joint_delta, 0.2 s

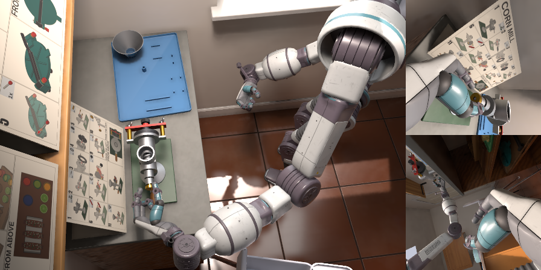R joints 11 6 -34 59 116 -94 21, 287 129 762, -60 42 68, 13 89 -43, 20, tips 21 30 153, 22 87 155, 8 54 93. L joints 0 33 62 77 92 -85 42, 403 773 1020, 60 -80 0, -68 -51 53, 28, tips 25 -21 154, 23 -85 154, 9 -54 93. Torso joints 567. Base. Camera 56 1025 2225, 21 -39 -90, -87 -49 0

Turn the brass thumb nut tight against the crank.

R501500500501500500500499t500500500i499500500m500500500 L472468518545503499507491t496490499i500499500m500500499 B500500500
